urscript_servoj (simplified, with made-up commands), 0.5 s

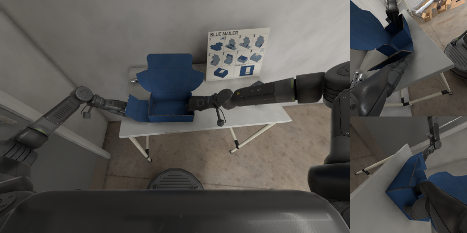R joints 98 39 -133 101 -21 1 68, 487 -99 40, 47 10 -88, -5 99 9, 4, tips 14 38 124, 23 57 125, 6 57 125, -10 43 55, -22 41 51. L joints 40 55 -46 79 96 -67 -68, 461 329 -4, -1 4 -100, -28 96 4, 30, tips 55 -104 74, 27 -145 96, 5 -153 102, -18 -145 97, -39 -120 89. Torso joints 292. Base. Head 0 55. Camera 81 1 589, 54 0 -84, 0 -100 0
right: servoj([1.7043, 0.6789, -2.3219, 1.7584, -0.3628, 0.0220, 1.1893])
right: rq_move(245)
right: set_thumb([0.014, 0.038, 0.124])
right: set_index([0.023, 0.057, 0.125])
right: set_middle([0.006, 0.057, 0.125])
right: set_ring([-0.010, 0.043, 0.055])
right: set_little([-0.022, 0.041, 0.051])
left: servoj([0.6985, 0.9579, -0.8002, 1.3778, 1.6724, -1.1712, -1.1823])
left: rq_move(175)
left: set_thumb([0.055, -0.104, 0.074])
left: set_index([0.027, -0.145, 0.096])
left: set_middle([0.005, -0.153, 0.102])
left: set_ring([-0.018, -0.145, 0.097])
left: set_little([-0.039, -0.120, 0.089])
set_torso([0.292])
set_base([0.000, 0.000, 0.0000])
set_head([-0.0008, 0.9593])

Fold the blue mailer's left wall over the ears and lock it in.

right: servoj([1.6852, 0.6745, -2.3160, 1.7454, -0.3652, 0.0272, 1.1865])
right: rq_move(255)
right: set_thumb([0.017, 0.060, 0.115])
right: set_index([0.022, 0.048, 0.122])
right: set_middle([0.005, 0.048, 0.120])
right: set_little([-0.021, 0.041, 0.051])
left: servoj([0.7563, 0.9700, -0.8430, 1.4739, 1.6306, -1.1780, -1.0540])
left: set_thumb([0.056, -0.104, 0.075])
left: set_index([0.027, -0.144, 0.095])
left: set_middle([0.005, -0.154, 0.101])
left: set_little([-0.039, -0.123, 0.085])
set_torso([0.291])
set_base([0.000, 0.000, 0.0001])
